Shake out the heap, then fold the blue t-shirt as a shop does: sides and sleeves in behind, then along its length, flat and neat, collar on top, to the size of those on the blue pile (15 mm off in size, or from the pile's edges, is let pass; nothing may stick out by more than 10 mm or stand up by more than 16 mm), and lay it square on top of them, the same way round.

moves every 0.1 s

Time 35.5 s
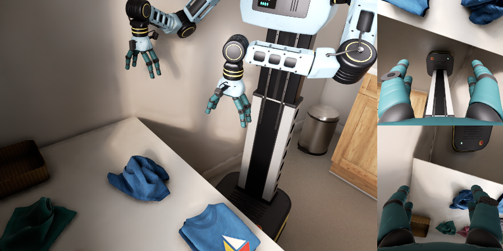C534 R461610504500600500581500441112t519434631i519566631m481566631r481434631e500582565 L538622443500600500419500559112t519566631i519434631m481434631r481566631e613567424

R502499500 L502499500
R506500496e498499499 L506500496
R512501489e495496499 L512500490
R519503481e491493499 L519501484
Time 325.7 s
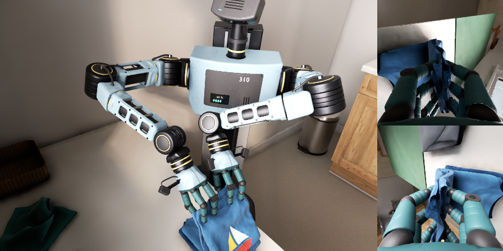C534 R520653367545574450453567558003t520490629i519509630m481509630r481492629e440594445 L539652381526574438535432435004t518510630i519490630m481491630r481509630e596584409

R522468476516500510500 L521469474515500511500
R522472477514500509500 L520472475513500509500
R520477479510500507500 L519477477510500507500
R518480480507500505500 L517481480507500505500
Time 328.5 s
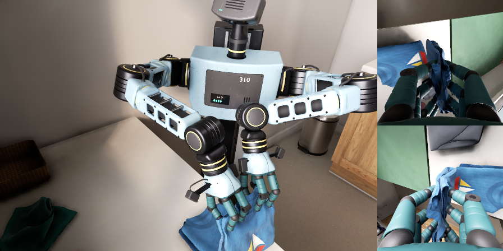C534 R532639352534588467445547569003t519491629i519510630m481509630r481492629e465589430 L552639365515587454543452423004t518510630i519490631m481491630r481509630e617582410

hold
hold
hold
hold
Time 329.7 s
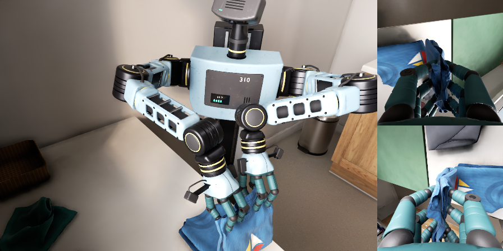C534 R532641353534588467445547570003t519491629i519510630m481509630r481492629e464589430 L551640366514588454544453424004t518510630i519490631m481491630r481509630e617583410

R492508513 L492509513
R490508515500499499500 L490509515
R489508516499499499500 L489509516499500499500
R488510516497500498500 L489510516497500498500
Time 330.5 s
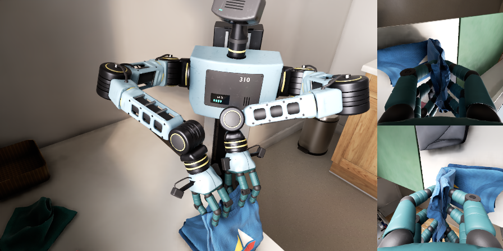C534 R525648362538584461448554566003t519491629i519510630m481509630r481492629e450591437 L544648376519583448542445427004t518510630i519490631m481491630r481509630e607583409

R489518516489500492500 L489518516489501492500
R490520515489499492500 L490519515488500492500
R491520515488499492500 L490520515488500492500
R492521515489499492500 L491521514489500492500
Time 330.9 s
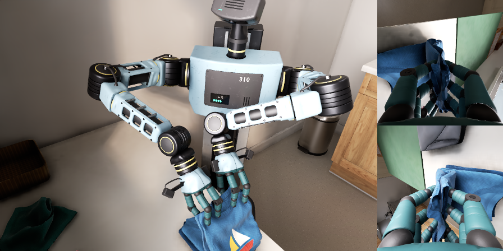C534 R521654366544576452453565559003t519490629i519509630m481509630r481492629e441595443 L540653380525575439536434434004t518510630i519490631m481491630r481509630e596585409

R492521514489500492500 L492521513490500493500
R493522513490500493500 L493521512490500493500
R494522512490500493500 L493521512490500494500
R494521511491499494500 L493522511491500494500
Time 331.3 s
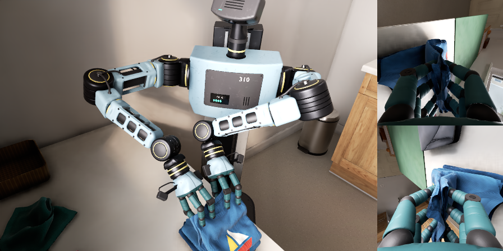C534 R518661370551565443459576550003t519490629i519509630m481509630r481492629e434603449 L538660384532564430530424443004t518511630i519491630m481491630r481509630e585589410

R494521511492499495500 L494521510492500495500
R495520509494500496500 L495520509494500496500
R496519508496500497500e495520510 L496519508496501497500
R497517507497500498500e497517508 L497516507497500498500
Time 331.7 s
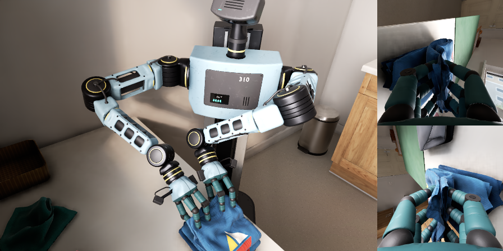C534 R516668373555557438464582543003t520490630i519509630m481509630r481492630e431612454 L535667387535556425525417450004t518511630i519491630m481491630r481509630e577595412

R497514506497500499500e497512507 L497514507497501499500m500514494
R496511506498500499500e497512508 L497511507
R496508507e497507507 L497508507499500500500
R497504506 L497505506
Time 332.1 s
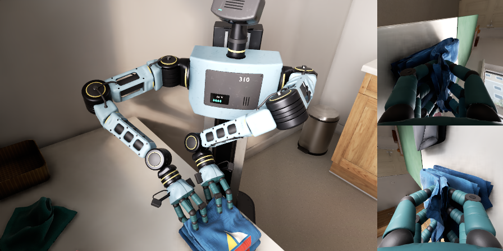C534 R514673375556554437465584541003t519490630i519509630m481509630r481492630e430616457 L534672389536553423523415453004t518511630i519491630m481491630r481509630e573598413

R498502506 L497503505
R498501504 L498501505
R498500504 L499500504
hold
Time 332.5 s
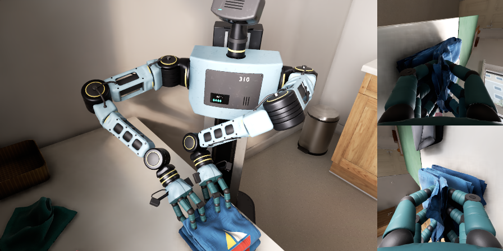C534 R514673377556554437465584541003t519490630i519509630m481509630r481492630e429617459 L533673390536553423524415453004t518511630i519491630m481491630r481509630e572599414

hold
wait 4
R502500500
hold
hold
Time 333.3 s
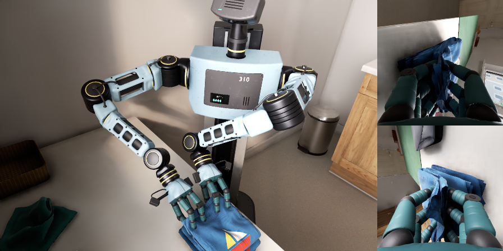C534 R513674377556554437465584541003t519490630i519509630m481509630r481492630e429617459 L532673390536553423524415453004t518511630i519491630m481491630r481509630e572599414

hold
R501499501
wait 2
R502496500t499518491i500474484m500473484r500526484
R503493499t499508496i500487493m500487493r500513493
R503492499t499495500i500504500m500504500r500496500
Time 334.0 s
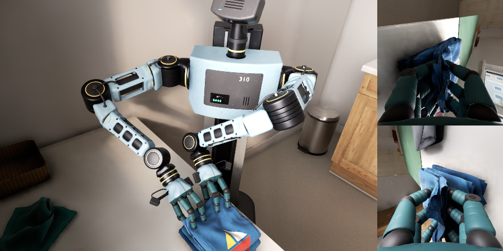C534 R514673377556554437465584541003t519490630i519509630m481509630r481491630e429616459 L532673390536553423524415453004t518511630i519491630m481491630r481509630e572599414

R503494499t499492501i500509501m500510501r500490501
R503496499t499487502i500514502m500515502r500485502
R503497499t500491501m500511501r500488501
R503497499t500493501i500509501m500509501r500491501
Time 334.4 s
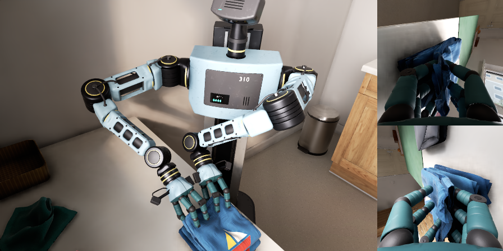C534 R514671376556554437465584541024t518479631i519519631m481519631r481481631e429615458 L532673390536553423524415453004t518511630i519491630m481491630r481509630e572599414

R503497499t500495500i500506500m500505500r500494500
R503497499t500495500i500505500m500505500r500495500
R502496499t500495500i500505500m500505500r500495500
R502496499t500495500i500505500m500505500r500495500
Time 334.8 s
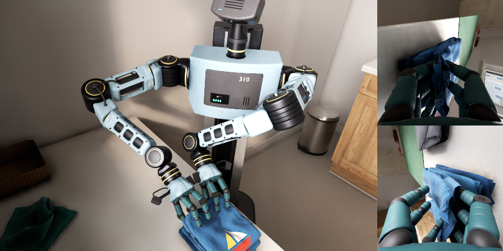C534 R515670375556554437465584541039t518472631i519527631m481527631r481473631e430615457 L532673390536553423524415453004t518511630i519491630m481491630r481509630e572599414

R503496499t500495500i500505500m500505500r500495500
R503496499t500496500i500505500m500505500r500495500
R503496499t500496500i500505500m500505500r500495500
R501496500
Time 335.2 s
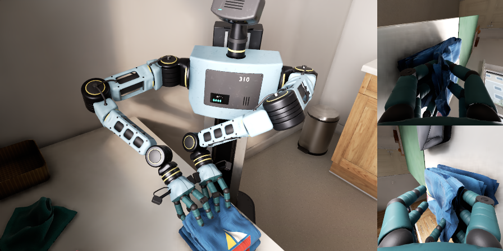C534 R515669375556554437465584541050t518467631i519533631m481533631r481467631e430614457 L532673390536553423524415453004t518511630i519491630m481491630r481509630e572599414

R500497502
R498498505
R496499507
R494500510
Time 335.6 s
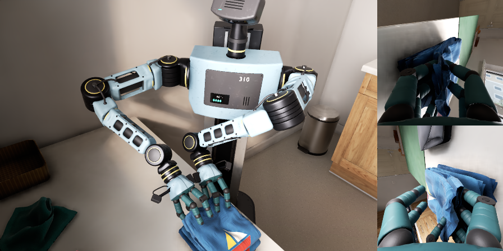C534 R515668376556554437465584541053t518465631i519535631m481535631r481465631e429614458 L532673390536553423524415453004t518511630i519491630m481491630r481509630e572599414

R493500511
R492500513
R492499514 Lr500486493
R492499514 L501497499t500494498i500509496m500509496r500490496
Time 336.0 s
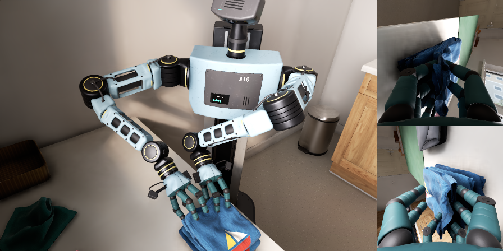C534 R512668379556554437465584541053t518465631i519535631m481535631r481465631e427614462 L532673390536553423524415453004t518511630i519491630m481491630r481509630e572599414

R492500514 L502494498t500502500i500499499m500499499r500501499
R492501513 L502493498t500508501i500491501m500491501r500509501
R492503514 L502495498t500507501
R492502512 L502496498t500510501i500488501m500488501r500511501
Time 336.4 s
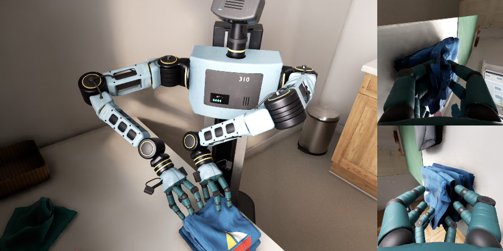C534 R509669383556554437465584541053t518465631i519535631m481535631r481465631e425613467 L533672390536553423524415452014t518516631i519486631m481486631r481514631e573598414

R493501511 L502497498t500505500i500493500m500493500r500506500
R495500509 L502497499t500506500i500493500m500493500r500507500
R497500507 L502497499
R499500505 L502497499t500505500i500495500m500494500r500506500
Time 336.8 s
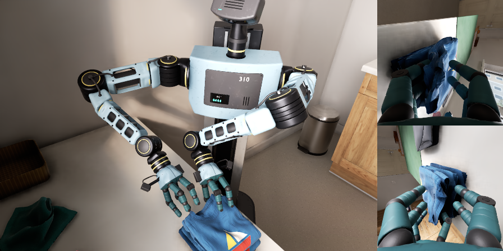C534 R506669387556554437465584541053t518465631i519535631m481535631r481465631e423613471 L533671389536553423524415452032t518524632i519476631m481476631r481524631e573597413

L502496498t500505500i500495500m500495500r500505500
L503496498t500506500i500494500m500494500r500506500
L503496498i500495500r500505500
L502496499t500505500i500494500m500495500r500506500
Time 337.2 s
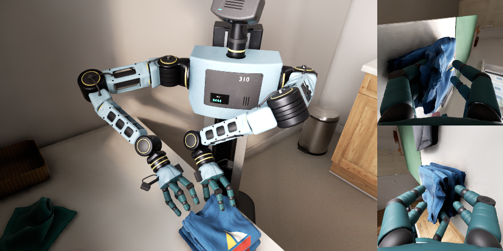C534 R506669387556554437465584541053t518465631i519535631m481535631r481465631e423613471 L533669388536553423524415452044t518531632i519470631m481470631r481530631e574596413

L502496499t500504500i500495500m500495500r500505500
L501497501
L500497502
L498498505
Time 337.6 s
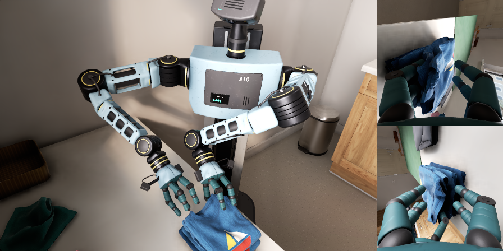C534 R506669387556554437465584541053t518465631i519535631m481535631r481465631e423613471 L534669388536553423524415452052t518534632i519466631m481466631r481534631e574596413

L496499507
L494499510
L493499511
L492499513
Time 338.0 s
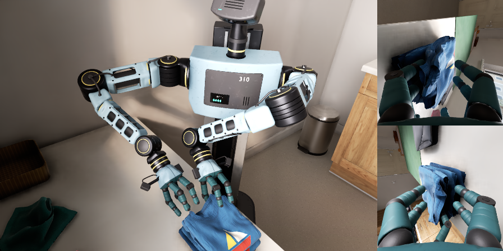C534 R506669387556554437465584541053t518465631i519535631m481535631r481465631e423613471 L531668391536553423524415453053t518534632i519465631m481465631r481535631e572596414

L492500513
L492500514
L491500514
L491501514
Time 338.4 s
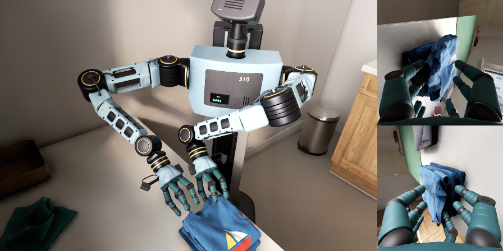C534 R506669387556554437465584541053t518465631i519535631m481535631r481465631e423613471 L529668394536553423524415453053t518534632i519465631m481465631r481535631e569598416

L491502514
L492502512
L493501511
L495500509
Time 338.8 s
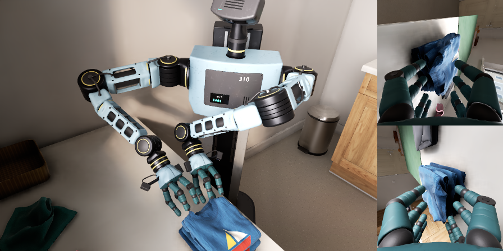C534 R506669387556554437465584541053t518465631i519535631m481535631r481465631e423613471 L525669399536553423524415453053t518534632i519465631m481465631r481535631e566599418

L497500507
hold
hold
hold
hold
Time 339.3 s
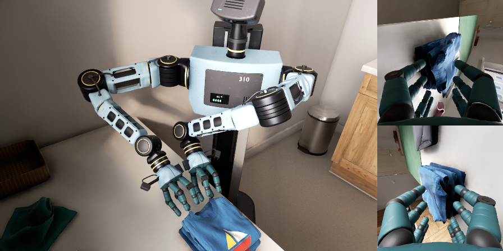C534 R506669387556554437465584541053t518465631i519535631m481535631r481465631e423613471 L524669400536553423524415453053t518534632i519465631m481465631r481535631e565600418

R501495501502500502500t500497500i500503500m500503500r500497500e500490496 L500495501503500501500t500504500i500497500m500497500r500504500
R501490501504500504500e501484493 L500490502505499503500
R501485500507501506500i500503500e501478490 L500485502508499505500i500497500m500497500
R501483500508501507500e503476490 L501483501509498506500e510494493
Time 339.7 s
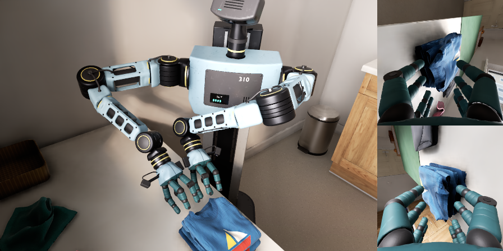C534 R506666387553559439462581545059t518462631i519537631m481537631r481463631e423609470 L524666401535559427527419448059t518538632i519463631m481463631r481538631e567598417

R501482501510501508500 L501482500510498507500e518487491
R501482500511500508500m500501500 L502482499511498507500
R503482499512500509500 L503481499512498508500
R503481498512500509500 L503481498513498509500
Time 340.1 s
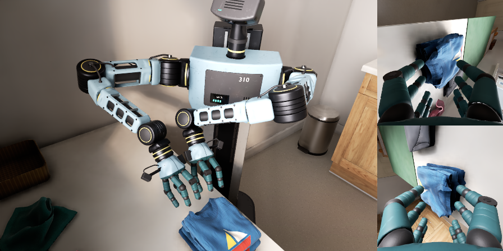C534 R506661387547571447455570555059t518462631i519538631m481538631r481463631e425601466 L524660401531571436535429438060t518538632i519462631m481462631r481538631e574594414

R505481496513500510500 L505482497513497509500
R505482495513500510500 L505483495514497509500
R506483494514500511500e519476473 L507484494514497509500
R507484492514501511500e522476472 L508485493515497509500
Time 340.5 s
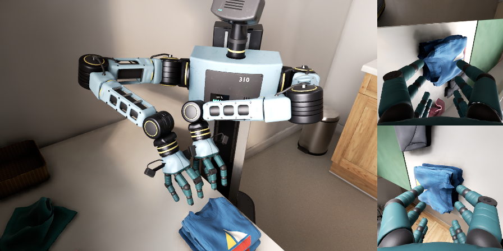C534 R506656386539582458449557564059t518462631i519538631m481538631r481463631e430594459 L525656400525582448543443430060t518538632i519462631m481462631r481538631e583592410

R508486491514501511500 L509487492515497510500
R509488489514501511500 L510488490515497510500
R510490488514501511500 L511490489515497510500
R510491487514501510500 L512492488514497509500
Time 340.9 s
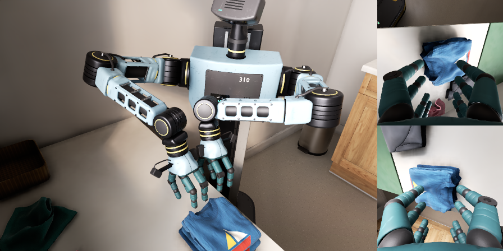C534 R509652382526593474443536573059t518462631i519538631m481538631r481463631e438587449 L528651396515593467552464423060t518538632i519462631m481462631r481538631e594593407

R511493486513500510500 L513494487514497509500
R511495485512500510500 L513495487513498509500
R512497485512500510500 L513497487513498509500
R512498485511501509500 L513498487512498508500
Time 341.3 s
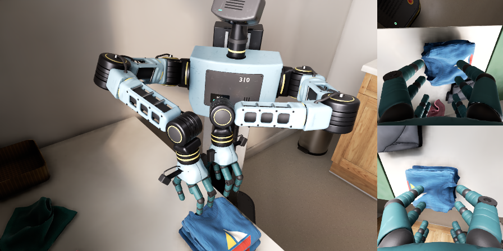C534 R512650377515598488440518578059t518462631i519538631m481538631r481463631e450585439 L532650392506598482557482420060t518538632i519462631m481462631r481538631e604595406

R511499485510501508500 L513499487511498507500
R510500486509501508500 L513500487510498507500
R509501488508500507500 L511500489509498506500
R509500489507500506500 L510501490508498505500
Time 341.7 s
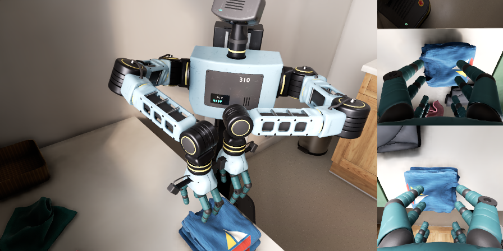C534 R515651372506600500439504579059t518462631i519538631m481538631r481463631e462586432 L536650388499600494560496420060t518538632i519462631m481462631r481538631e611599406

L507501494
R503500497
L501500500
L500499501500500500500
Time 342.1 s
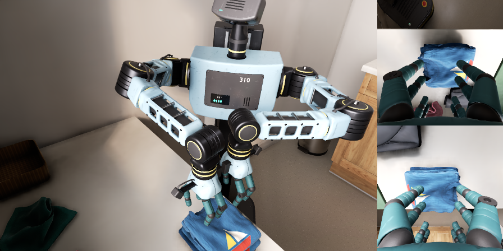C534 R516651371504600502439500579059t518462631i519538631m481538631r481463631e467587429 L537651386497600497560500420060t518538632i519462631m481462631r481538631e613600406

hold
hold
hold
hold
R499499502
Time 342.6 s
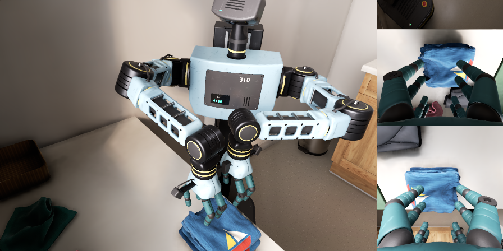C534 R516651370504600502439500579059t518462631i519538631m481538631r481463631e467587429 L537651386497600497560500420060t518538632i519462631m481462631r481538631e613600406

hold
hold
hold
R500504501t500504500i500496500m500496500r500503500 L500504501t500496500i500504500m500504500r500496500
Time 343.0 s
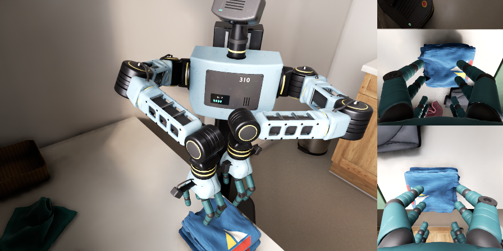C534 R516651371504600502439500579059t518462631i519538631m481538631r481463631e467586430 L537651386497600497560500420060t518538632i519462631m481462631r481538631e613600406

R500508502t500506499i500490499m500490499r500510499 L499508502t500494499i500510499m500510499r500491499
R500513502t500503500i500497500m500497500r500503500 L499513502t500497500i500503500m500503500r500496500
R499515502t500508499i500488498m500488498r500512498 L499516502t500492498i500512498m500512498r500488498
R499518502t500499500i500502500m500502500r500498500 L499518502t500501500i500498500m500498500r500501500
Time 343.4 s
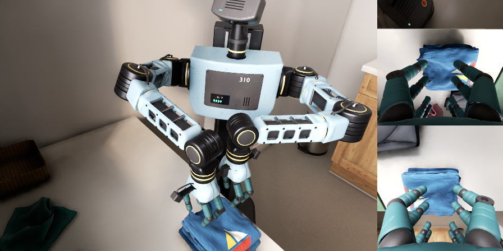C534 R516654371503600502439500579047t518468631i519531631m481531631r481469631e467588429 L537654386497600497560500420047t518532631i519469631m481469631r481531631e613601405

R499520503 L499520502t500502500r500503500
R500521503 L498521503501500500500
R500521503500500501500 L498522502
R499521503 L498522502
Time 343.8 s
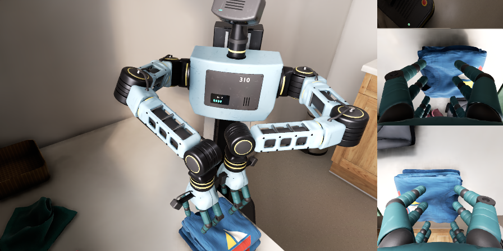C534 R516662371503600502439500579051t518466631i519534631m481533631r481467631e466591429 L536662387497600498560500420051t518534631i519467631m481467631r481533631e612605405

R499520503 L499522502
R499519503 L499520502
R499518503 L499518502
R500516502 L499516502
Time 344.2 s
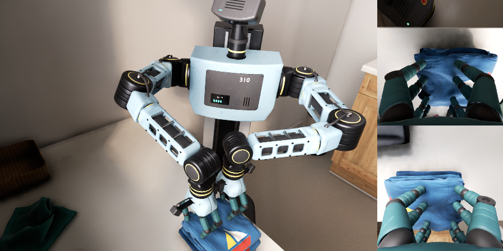C534 R515669372503600502439500579052t518466631i519534631m481534631r481466631e466594428 L536669387497600498560501420051t518534631i519466631m481466631r481534631e612608405

R500513502 L499514502
R500508502
R500504501 L500504502
R500501501
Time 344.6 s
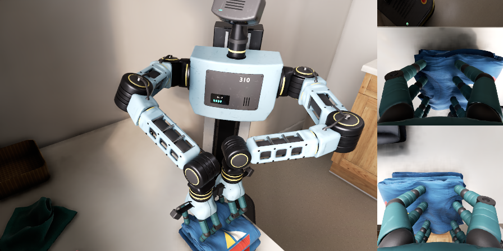C534 R515672372503600502439500579052t518466631i519534631m481534631r481467631e466596428 L535672388497600498560500420051t518534631i519466631m481466631r481534631e611610405

hold
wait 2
R500501501 L500500501
R500502501 L500501501
R500503501 L500502501
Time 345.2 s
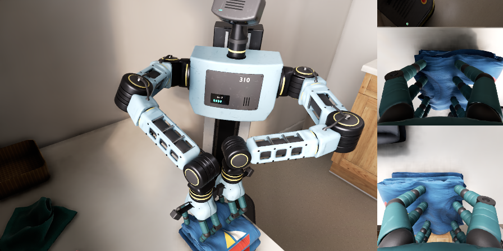C534 R515672372503600502439500579052t518466631i519534631m481534631r481467631e466596428 L535673388497600498560500420051t518534631i519466631m481466631r481534631e611610405

R500503501 L500503501
L500503501
R500502501t500500501r500499501 L500503501
L500503500
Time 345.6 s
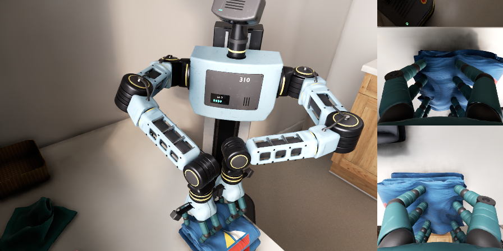C534 R515673372503600502439500579052t518466631i519534631m481534631r481466631e466596427 L535674388497600498560500420051t518534631i519466631m481466631r481534631e611610405

R500502501
Rt501500500
R500502501 L500502501
R500503501i500501501
L500503501t501500501m500499501
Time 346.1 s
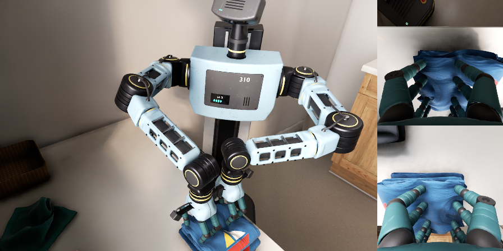C534 R515673372503600502439500579052t519466631i519534631m481534631r481467631e466596427 L535674388497600498560500420052t518534631i519466631m481466631r481534631e611611405

Rr500498500
Rt499500500 Li500499501
Ri500501500 Lr500501501
R500503501 L501503500
Lt500499500r500500501
Rr500498500 Lm500499500
hold
Lr500501500
R500503501 Li500499500
L500504501
Ri500501499 L500503501t500500499i500500499
hold
Lr500501500
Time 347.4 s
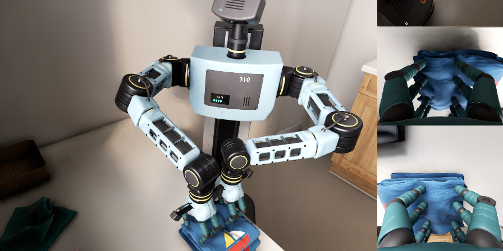C534 R515674372503600502439501579052t518466631i519534630m481534631r481466631e466597427 L535674388497600498560500420052t518534630i519466631m481466631r481534631e611611405

Ri500501500
Lt499500500m500499499
Rt500499499
Ri500501501r500497500 Lt500500501r500501500
Lt500500501m500499500
Li500499501
hold
Rt500500501 Lm500499501
hold
Lr500501500
Rr500498501
Rt500500501
hold
R500502501 L501502500
R500496501 L501496500t501499500
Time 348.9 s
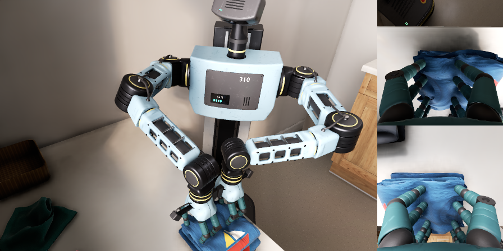C534 R515673372503600502439500579052t519466632i519534631m481534631r481466631e466597427 L535674388497600498560500420052t518534631i519466631m481466631r481534631e611611405

R501489501 L501488500
R501484500 L501483500i500500499
R503482499t500501499i500499500m500499500r500500499 L501481500t500499500i500501499m500501500r500499500
R506483495t500507499i500491499m500491499r500510499 L504482496t499494499i500509499m500509499r500491499
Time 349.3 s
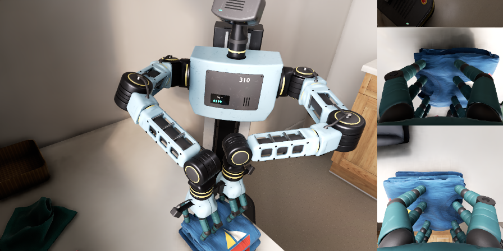C534 R516669372503600502439500579051t519467631i519534631m481533631r481465631e466595428 L535669387497600498560500420050t519533631i519466631m481466631r481534631e612609405

R509486491t500513497i500481496m500481496r500520496 L508484491t499488497i500518496m500519496r500481496
R511491488t500520495i500470491m500470491r500531491 L511489487t500480495i500530491m500530491r500470491
R512495486500501500500t500499501i500501501m500502501r500499501 L512494485t500498500i500502500m500503500r500498500
R512498486 L512498484t500507502i500490503m500490503r500511503
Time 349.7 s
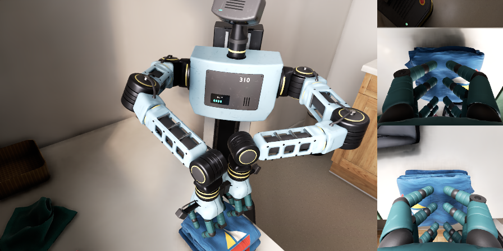C534 R519666367503600503440499580023t519478630i519517629m481517628r481483629e471595426 L539666383497600498560501420020t519521629i519484628m481484628r481516628e614607405

R513499485t500493502i500513504m500513504r500487504 L512499484t500508503i500487504m500487504r500513504
R513500485500500500500i500505501 L513499484500499499500i500494502m500493502r500507502
R513500485i500499500m500500501r500501500 L513500484t500501501m500499501r500501501
R513499486t500504499i500492498m500493499r500508498 L513500483t500496499i500507499m500508499r500493499
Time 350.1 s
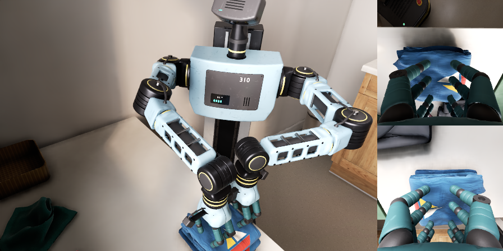C534 R523666362503600503440499580035t519474631i519525631m481525631r481475631e480598424 L543666378497600499561501421036t519526631i519474631m481475631r481526631e616607406

R512500486t500503500i500498500m500498500r500502500 L512500484t500497500i500502500m500502500r500497500
R512502486t500506499i500492498m500491498r500508498 L512503484t500493499i500509498m500510498r500491498
R511505486t500500501i500502501m500501501r500498501 L512506485t500501501i500499501m500499501r500501501
R510510489t500499501m500502501 L510511488t500501501m500497501
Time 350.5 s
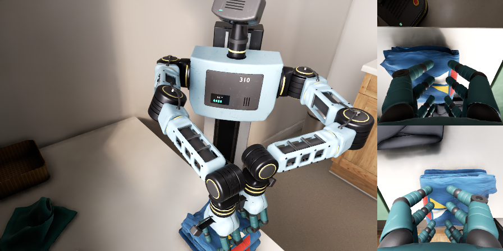C534 R528667356503600503440499580026t519478631i519520630m481520630r481480630e490602423 L547667371497600499561501421027t519522631i519480630m481481631r481520630e617607406

R507513492 L507514492
R504517497 L503517497
R501518500 L501518500m500499500
R500513502 L499514501
